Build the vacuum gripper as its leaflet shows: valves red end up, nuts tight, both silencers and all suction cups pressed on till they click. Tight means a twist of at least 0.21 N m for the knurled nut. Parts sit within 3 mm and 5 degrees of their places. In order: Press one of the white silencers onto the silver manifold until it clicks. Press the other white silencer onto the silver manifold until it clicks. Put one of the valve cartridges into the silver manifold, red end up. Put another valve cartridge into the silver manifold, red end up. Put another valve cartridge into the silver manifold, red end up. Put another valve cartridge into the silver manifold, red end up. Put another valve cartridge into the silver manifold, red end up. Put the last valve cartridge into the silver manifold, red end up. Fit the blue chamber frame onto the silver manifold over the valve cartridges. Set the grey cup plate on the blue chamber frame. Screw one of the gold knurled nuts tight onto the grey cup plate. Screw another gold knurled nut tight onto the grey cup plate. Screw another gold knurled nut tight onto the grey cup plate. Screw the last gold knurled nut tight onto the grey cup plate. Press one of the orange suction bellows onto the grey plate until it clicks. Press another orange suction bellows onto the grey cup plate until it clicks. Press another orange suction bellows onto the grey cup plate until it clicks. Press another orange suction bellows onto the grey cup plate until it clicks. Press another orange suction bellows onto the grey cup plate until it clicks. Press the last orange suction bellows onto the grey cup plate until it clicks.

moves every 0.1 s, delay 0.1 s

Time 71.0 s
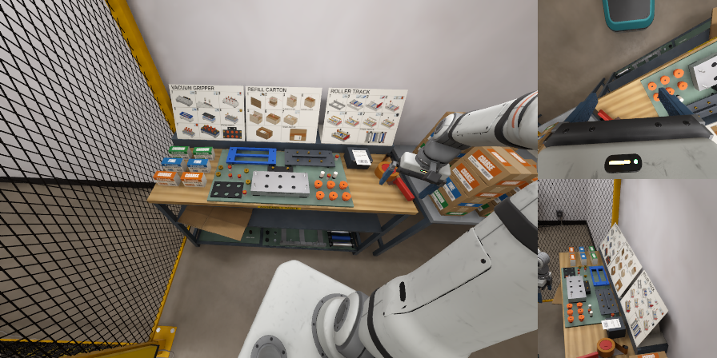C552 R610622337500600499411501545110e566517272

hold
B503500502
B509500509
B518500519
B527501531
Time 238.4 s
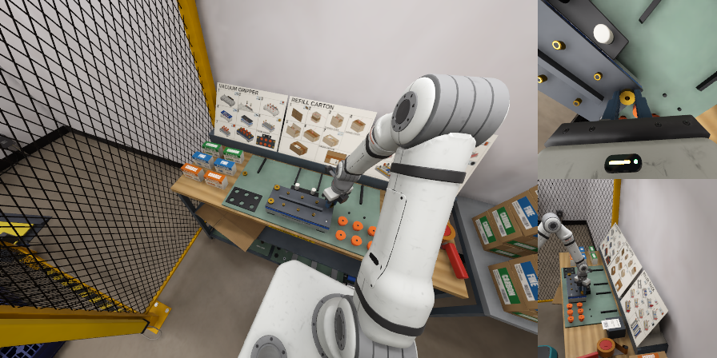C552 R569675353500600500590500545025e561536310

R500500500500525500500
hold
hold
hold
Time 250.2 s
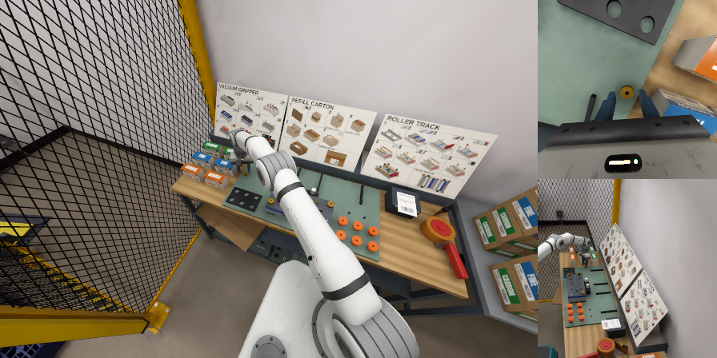C552 R467686413501600499400501490041e506595335

R500500500
hold
hold
R501506501
R501513502
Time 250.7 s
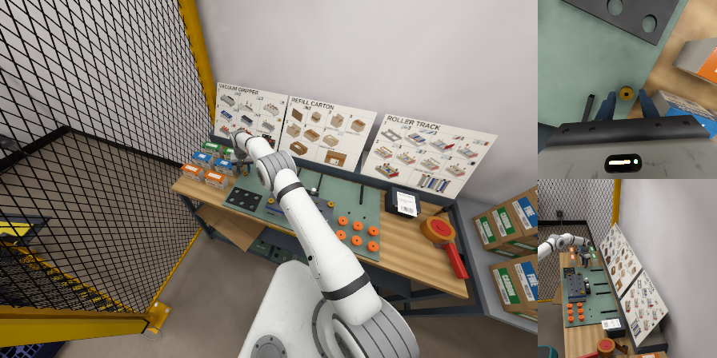C552 R467687413500600500401500489041e506595335

R501516502
R501512502
R501506501
hold
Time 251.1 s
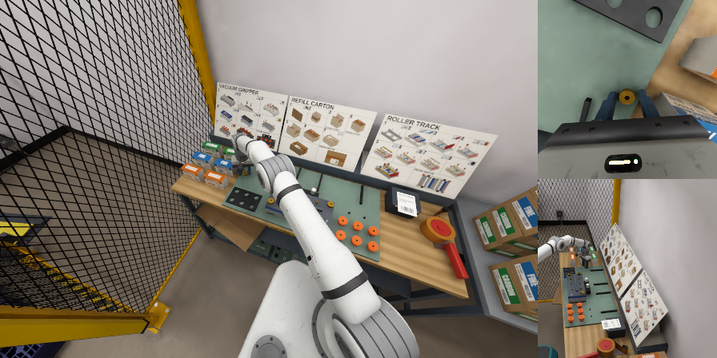C552 R467692413500600500401500489041e506600336

hold
hold
R500500500500500500460
hold
hold
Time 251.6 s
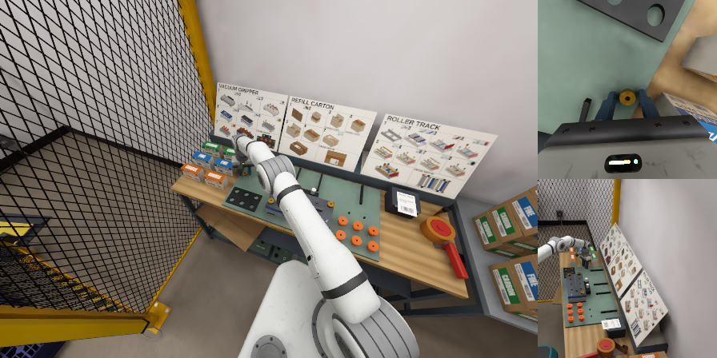C552 R468693414500600500401500489041e506601336

hold
hold
hold
R500494500500498500500
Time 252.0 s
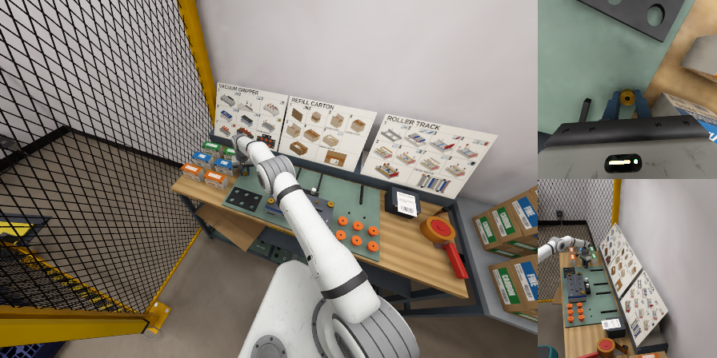C552 R468693414500600500401500489025e506601336

R500485500500496500500
R500470500500492500500
R501458499500487500500
R505454495500483500500
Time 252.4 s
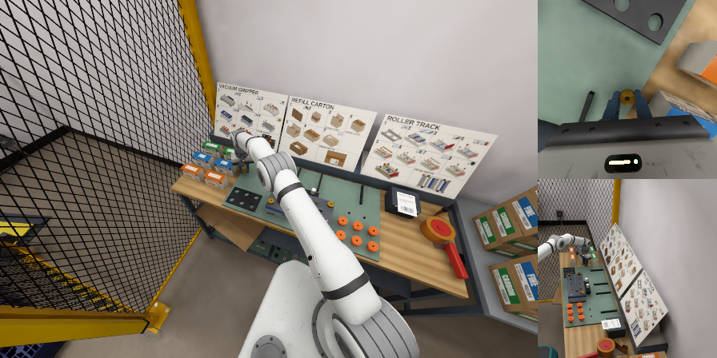C552 R468685414500600500402500481025e506597336

R513461489500481500500
R523470480500480500500
R533478472500480500500
R541484466500482499500
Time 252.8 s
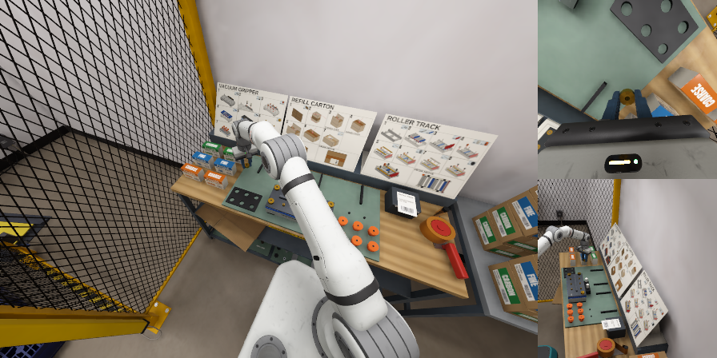C552 R474670408500600500411500455025e510578332

R544491462499485499500
R545496462499485499500
R545498461499484500500
R545499461500484500500
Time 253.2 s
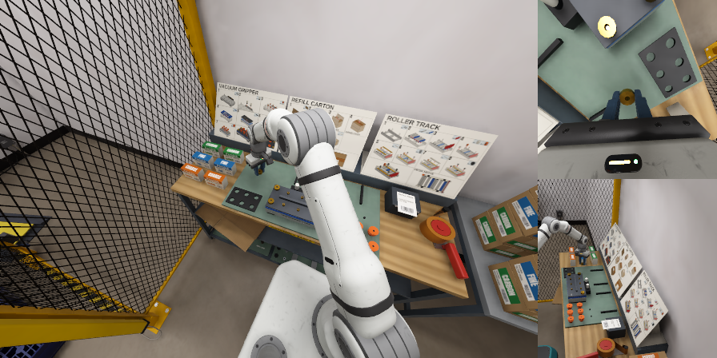C552 R492667393500600500424500435025e518557324

R545499461500484500500
R545499462500483499500
R545499462500483499500
R545499462499483499500
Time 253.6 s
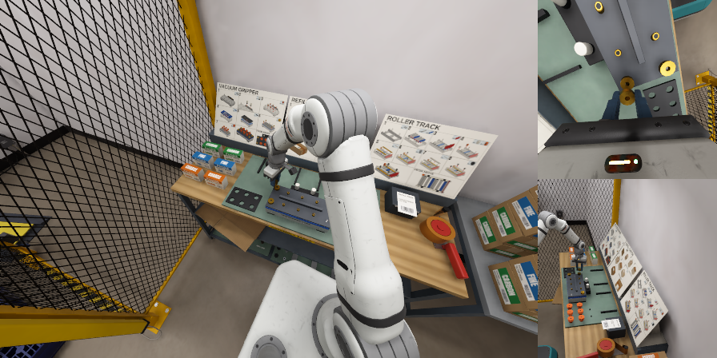C552 R510667377500600500441500419025e528544316

R545499462499483500500
R545500462500483500500
R546500461500483499500
R546499461500484499500
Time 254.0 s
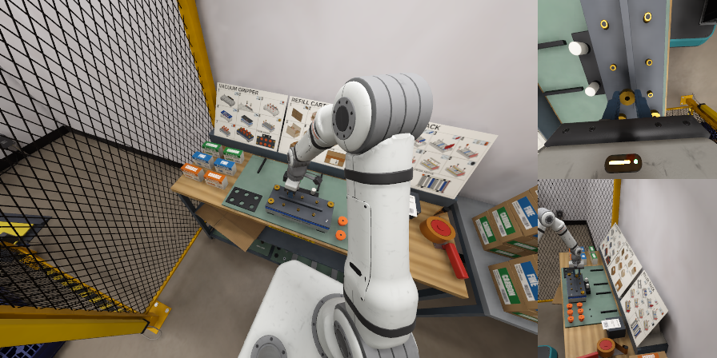C552 R529667361500600500462500407025e538535309

R545499462500486499500
R545500462500488500500
R545501462499487500500
R541503465499486499500
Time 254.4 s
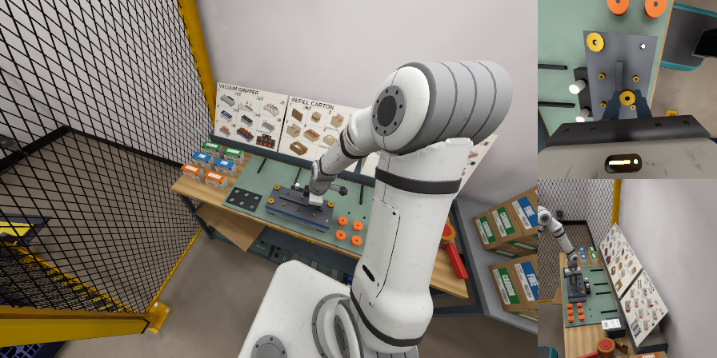C552 R547667345500600500481500402025e547528301

R533505472500484499500
R522505481500486499500
R511504491500490499500
R504502498500494500500
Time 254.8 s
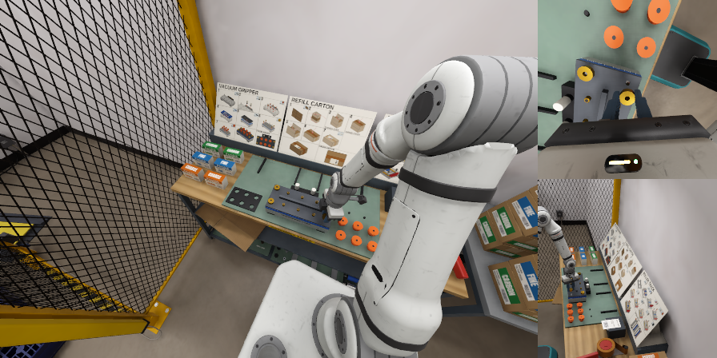C552 R559669335500600500500500400025e555526297

hold
hold
hold
hold
R503504500
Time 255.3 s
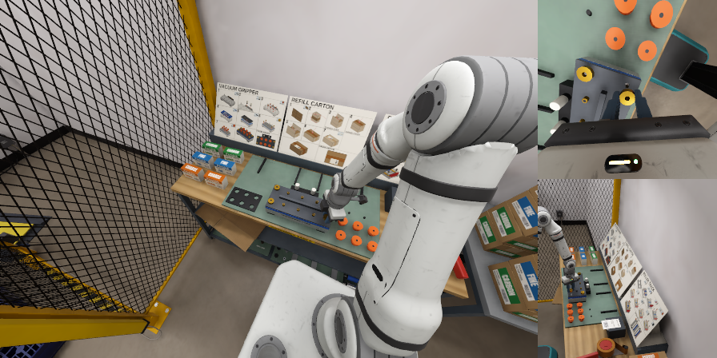C552 R560670334500600500505500400025e556527298

R507508500
R507510500
R504510500
R501509500500500499500
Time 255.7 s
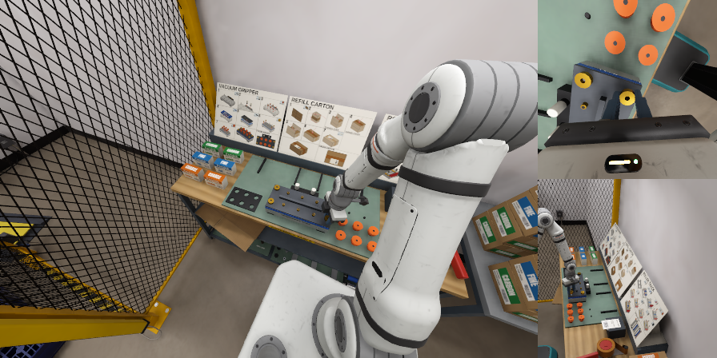C552 R562673334500600500505500400025e557528300

R501508500500503499500
R500504500500521500500
R500502500500542500500
R500502500500553500500
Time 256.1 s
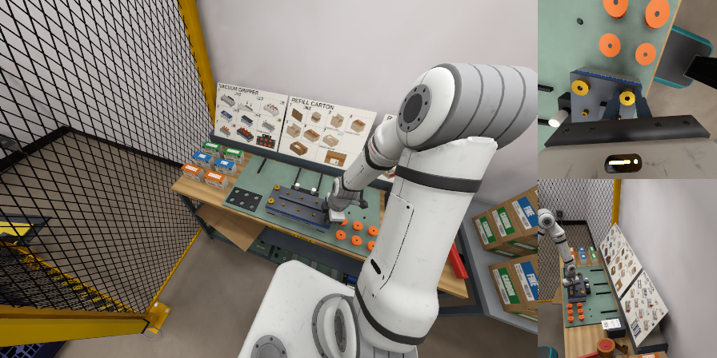C552 R562675335501600499486500401025e558530303

R500502500501555500500
R500502500501556500500
R500502500500556500500
R501502500500556500500
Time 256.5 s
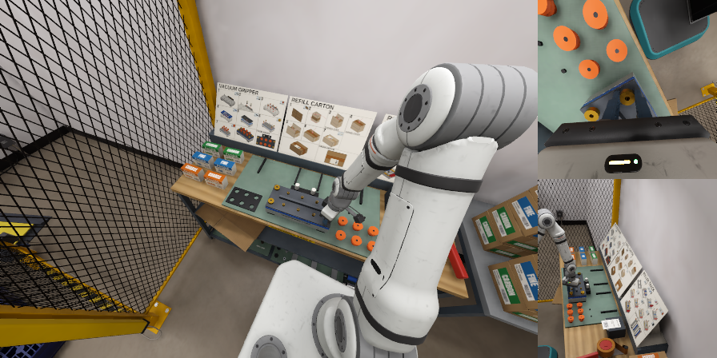C552 R562675335500600499421500439025e558530303

R501502500501555500500
R501502500500556500500
R501502500500556500500
R501502500500556499500
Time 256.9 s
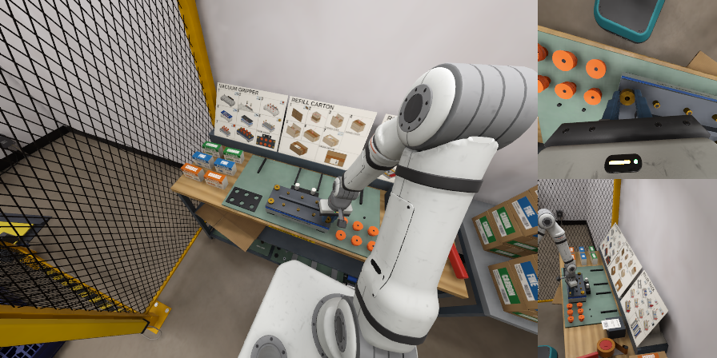C552 R562675335500600499401500512025e558530303

R501502500500556499500
R501502500500556499500
R501502500500556499500
R501502500500556499500
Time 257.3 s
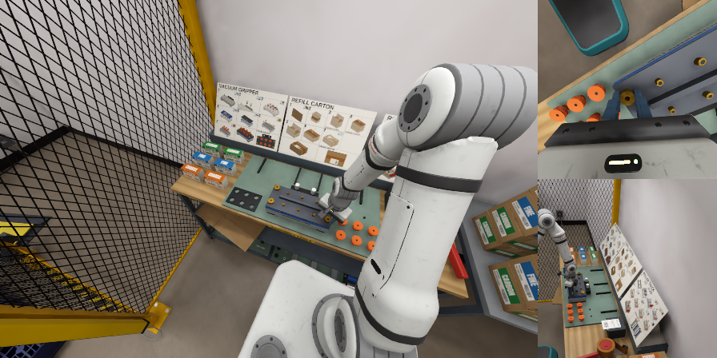C552 R562675335500600499438500578025e558530303

R501502500500555499500
R501502500500555499500
R501502500500556499500
R501502500500556499500
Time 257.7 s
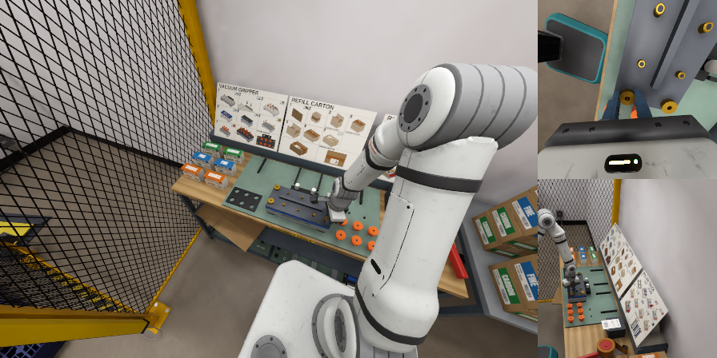C552 R562675335500600500510500599025e558530303

R501502499500556500500
R501502499500556500500
R501502499500556499500
R501502499500556499500
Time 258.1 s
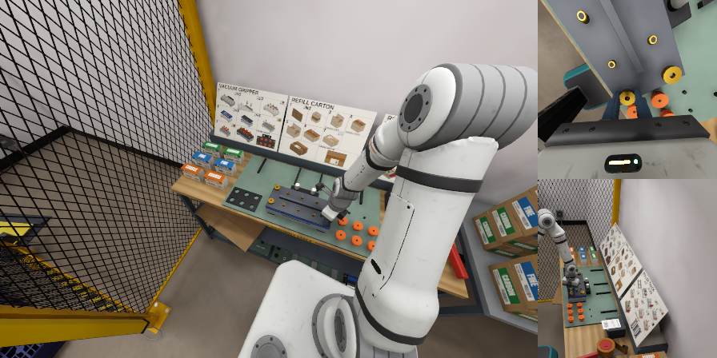C552 R562675334500600500577500563025e558530303

R500502499500552500500
R500502499500534500500
hold
R500502499500503500500
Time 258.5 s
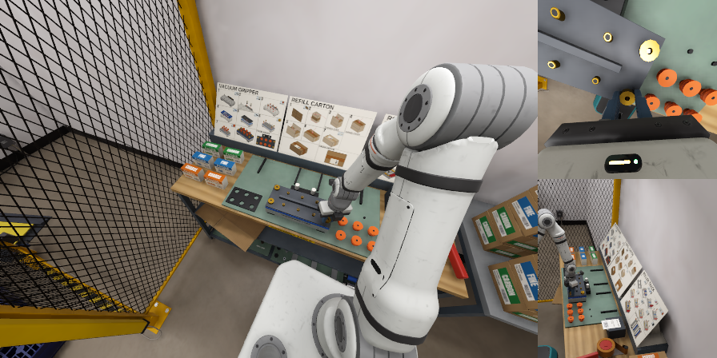C552 R562675334500600500600500510025e558530303

hold
R500502500500501500514
R500502500500500500510
R501502500
